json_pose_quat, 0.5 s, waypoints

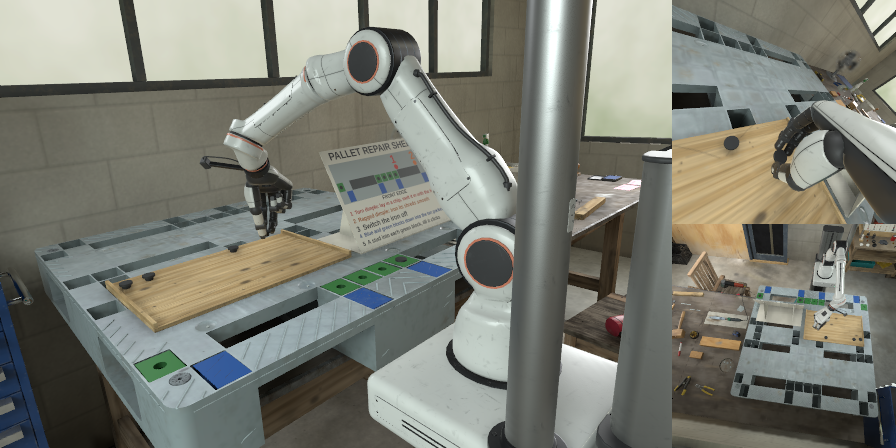R 774 -22 1053, 2 0 -100, 65 -76 1, 22, tips 22 45 176, 33 89 178, 9 88 177, -14 58 83, -30 58 75. Base. Camera -249 589 1396, 73 -62 -28, -66 -75 -6
{"arm": {"position": [0.774, -0.022, 1.053], "rotation": [0.002, 0.938, 0.346, 0.009], "gripper": 0.022, "thumb": [0.022, 0.045, 0.176], "index": [0.033, 0.089, 0.178], "middle": [0.009, 0.088, 0.177], "ring": [-0.014, 0.058, 0.083], "little": [-0.030, 0.058, 0.075]}, "base": [0.000, 0.000, 0.000]}

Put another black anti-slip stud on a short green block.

{"arm": {"position": [0.657, -0.044, 1.052], "rotation": [0.001, 0.963, 0.270, 0.004], "gripper": 0.007, "thumb": [0.022, 0.055, 0.174], "index": [0.032, 0.083, 0.177], "middle": [0.009, 0.084, 0.176], "ring": [-0.015, 0.061, 0.079], "little": [-0.031, 0.059, 0.072]}}
